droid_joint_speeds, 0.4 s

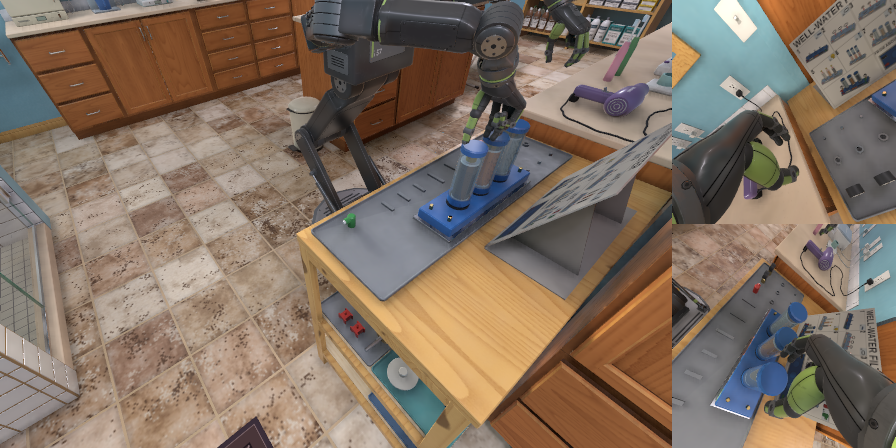R joints 111 32 -112 63 -48 75 119, 569 -192 1022, -1 -20 -98, 10 97 -20, 72, tips 15 3 125, 24 91 125, 6 91 126, -10 40 66, -21 39 59. L joints 104 71 -88 112 74 -73 43, 496 321 1048, 4 0 -100, -100 0 -4, 41, tips 15 -19 124, 23 -74 126, 6 -75 126, -10 -40 66, -22 -39 60. Torso joints 387. Base. Camera 863 -825 1379, -57 43 -70, 63 77 -3

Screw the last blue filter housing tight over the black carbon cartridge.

[-0.23, -0.52, 0.22, -0.86, -0.09, 1.17, -2.13, 0.24, 0.000, 0.000, 0.000, 0.000, 0.000, 0.000, 0.000, 0.000, 0.000, 0.000, 0.000, 0.000, 0.000, 0.000, 0.000, 0.00, 0.00, 0.00, 0.01, 0.00, 0.00, 0.00, 0.58, 0.000, 0.000, 0.000, 0.000, 0.000, 0.000, 0.000, 0.000, 0.000, 0.000, 0.000, 0.000, 0.000, 0.000, 0.000, 0.000, 0.000, 0.000, 0.000]
